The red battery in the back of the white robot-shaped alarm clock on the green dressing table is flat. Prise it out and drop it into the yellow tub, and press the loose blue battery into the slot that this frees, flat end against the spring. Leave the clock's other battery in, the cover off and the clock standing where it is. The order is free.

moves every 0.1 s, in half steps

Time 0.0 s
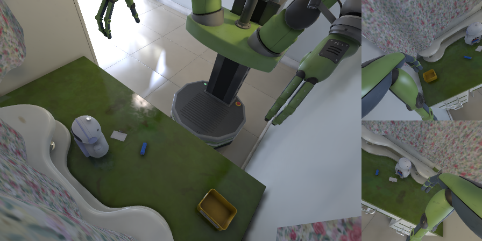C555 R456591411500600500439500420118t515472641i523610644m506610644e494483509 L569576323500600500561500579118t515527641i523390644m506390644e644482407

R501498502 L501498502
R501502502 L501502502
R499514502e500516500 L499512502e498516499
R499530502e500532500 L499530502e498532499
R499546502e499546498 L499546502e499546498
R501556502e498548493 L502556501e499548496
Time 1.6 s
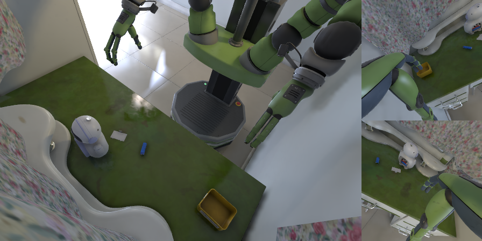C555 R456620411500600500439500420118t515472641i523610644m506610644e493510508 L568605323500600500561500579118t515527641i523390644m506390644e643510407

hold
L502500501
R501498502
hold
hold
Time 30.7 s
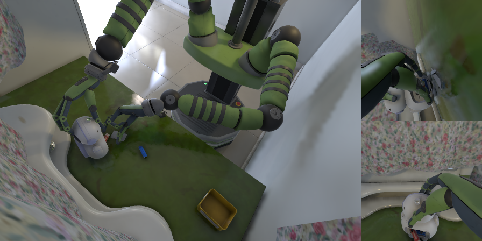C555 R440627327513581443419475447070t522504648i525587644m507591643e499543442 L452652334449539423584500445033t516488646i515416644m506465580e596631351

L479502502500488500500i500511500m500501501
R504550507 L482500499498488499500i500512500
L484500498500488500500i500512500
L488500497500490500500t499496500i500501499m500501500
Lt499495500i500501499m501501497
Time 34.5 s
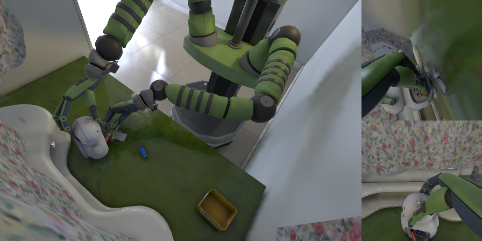C555 R440627327513581443419475447070t522504648i525587644m507591643e499543443 L450652333467539414592495462002t516471647i514444645m506464575e584620353

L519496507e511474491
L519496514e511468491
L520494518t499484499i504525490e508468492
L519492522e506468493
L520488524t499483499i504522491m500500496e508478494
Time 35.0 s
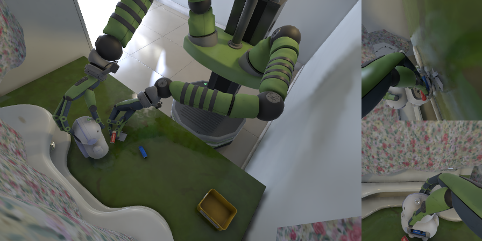C555 R440627327513581443419475447070t521504648i525587644m507591643e498543443 L454651336468539414593495463000t516470647i514449644m506464574e587614351

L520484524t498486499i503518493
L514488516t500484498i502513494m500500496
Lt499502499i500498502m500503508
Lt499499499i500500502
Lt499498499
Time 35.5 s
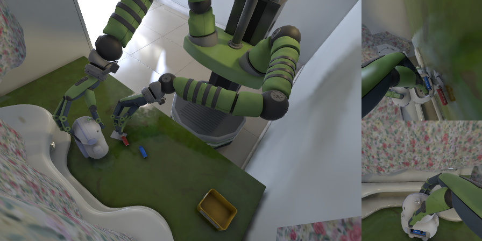C555 R440627327513581443419475447070t522504648i525587644m507591643e498543443 L457649339468539414593495463000t516469646i515454644m506466577e588612351

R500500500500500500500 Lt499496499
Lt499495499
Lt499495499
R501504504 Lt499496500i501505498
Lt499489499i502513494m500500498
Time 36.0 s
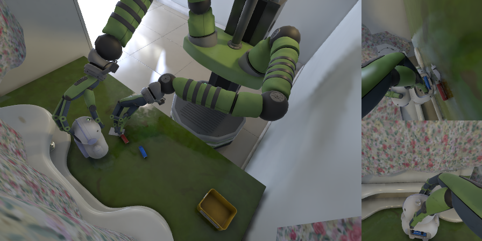C555 R440626327513581443419475447070t518503648i523586644m505590644e499542443 L457649339468539414593495463000t517466646i515454645m506466580e589612350

Rt501544499 Lt500483498i503518491
L504498501507504498500t499490500i501509495m501500497
L506496500517510492500t499512501i500486500m500501500
L509494496522512489500t499531499i498467500m500500502
L512494495526514489500t499535498i498465501m500500503
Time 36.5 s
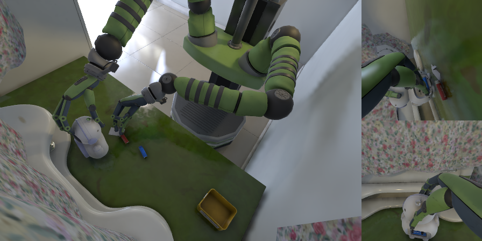C555 R440626327513581443419475447071t518502646i523586644m506590644e499542443 L458649339466547419591494458007t517476647i515442644m506467579e591607349

Rt503546501i497466492 L512494495526514489500i500475500
L510494494526514489500m500500502
L509494496526514489500t499504499i502497500
L510494494526514489500i501500500
L510494494526516489500e506460502
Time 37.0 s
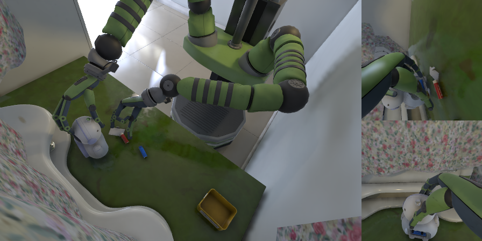C555 R440626327513581443419475447071t519502647i523586644m506590644e499542443 L460649338463566434585496447044t516501645i515417644m506467581e595595348

L510494494527514487500t499500500e501476502
L508494494527514487500e498496501
L507494496528514489500e498512499
L507496496528514489500
L509496496526514489500
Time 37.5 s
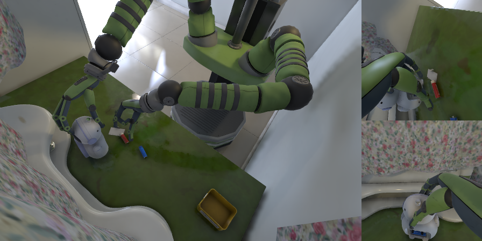C555 R440626327513581443419475447071t519502647i523586644m506590644e499542443 L462649338464581455578500437044t515501645i515417644m506467581e595594348

L507496496526516489500
Rt503545500m500480496 L507498496526516489500
L507498496526514489500
L507496496524514488500
L505498497519510491500
